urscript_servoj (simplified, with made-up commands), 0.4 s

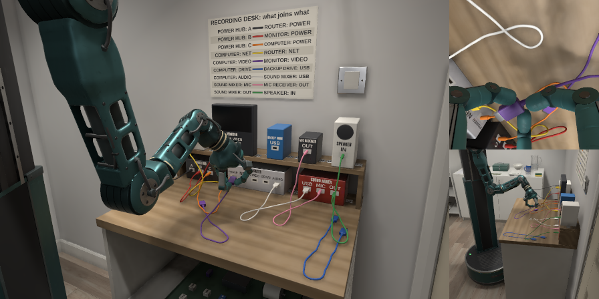R joints -60 7 110 -32 -76 -122, 342 352 90, 13 28 -95, -99 -5 -15, 17, tips 0 -20 137, 10 6 131, -17 10 137. Torso joints 713. Base. Camera 261 -478 430, 8 96 -26, 100 -8 -2
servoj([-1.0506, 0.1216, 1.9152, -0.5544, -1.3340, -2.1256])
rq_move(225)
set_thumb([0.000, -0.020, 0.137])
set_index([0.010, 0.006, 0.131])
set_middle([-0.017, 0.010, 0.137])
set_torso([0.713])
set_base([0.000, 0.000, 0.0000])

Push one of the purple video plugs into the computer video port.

servoj([-1.0738, 0.4112, 1.4710, -0.6665, -1.2832, -1.9285])
rq_move(251)
set_thumb([0.000, -0.012, 0.132])
set_middle([-0.006, 0.004, 0.130])
set_base([0.000, 0.000, -0.0002])
